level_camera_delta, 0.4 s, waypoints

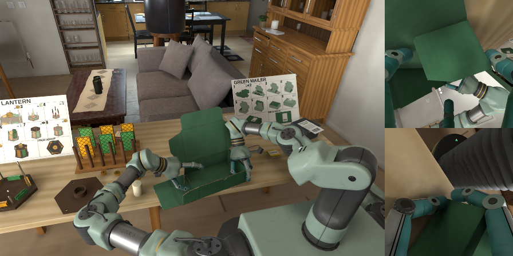R 243 790 772, 18 79 -58, -77 -25 -58, 11, tips 0 -11 142, 19 1 143, -7 9 140. L 4 743 759, 75 57 32, -40 0 92, 112, tips 0 63 147, 56 -32 147, -55 -32 147. Base. Camera 1605, 1 56 83, 100 -1 0

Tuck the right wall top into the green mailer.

R499511497496496498489t500501499i486501497m499496501 L501506500501501500510t500487501i529499492m500500500 B500500500
